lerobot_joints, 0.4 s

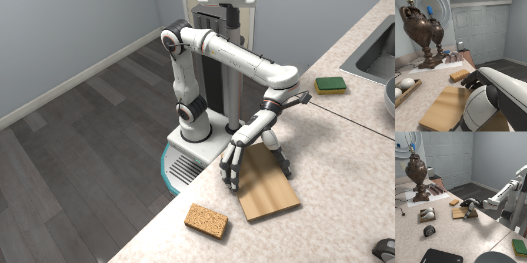R joints -90 -6 106 -91 98 120, 296 483 30, 48 51 -71, 81 -57 13, 136, tips 21 -21 173, 30 143 178, 6 145 177, -18 146 172, -40 149 144. Torso joints 184. Camera 624 625 671, -44 -47 -76, -63 77 -12
{"j1.pos": -90.2, "j2.pos": -5.9, "j3.pos": 106.2, "j4.pos": -91.5, "j5.pos": 97.8, "j6.pos": 119.5, "grip.pos": 100, "thumb_x.pos": 21.2, "thumb_y.pos": -21.3, "thumb_z.pos": 172.6, "index_x.pos": 29.8, "index_y.pos": 143.2, "index_z.pos": 177.5, "middle_x.pos": 5.8, "middle_y.pos": 145.3, "middle_z.pos": 177.5, "ring_x.pos": -17.8, "ring_y.pos": 146.3, "ring_z.pos": 172.4, "little_x.pos": -39.6, "little_y.pos": 149.1, "little_z.pos": 144.2, "t1.pos": 183.6}

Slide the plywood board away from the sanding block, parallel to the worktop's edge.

{"j1.pos": -90.2, "j2.pos": -5.9, "j3.pos": 106.2, "j4.pos": -91.4, "j5.pos": 97.9, "j6.pos": 119.8, "grip.pos": 91, "thumb_x.pos": 21.6, "thumb_y.pos": -1.1, "thumb_z.pos": 177.2, "index_x.pos": 29.9, "index_y.pos": 140.3, "index_z.pos": 178.9, "middle_x.pos": 5.8, "middle_y.pos": 144.9, "middle_z.pos": 177.9, "ring_x.pos": -17.9, "ring_y.pos": 146.3, "ring_z.pos": 172.4, "little_x.pos": -39.8, "little_y.pos": 148.9, "little_z.pos": 144.0, "t1.pos": 183.6}
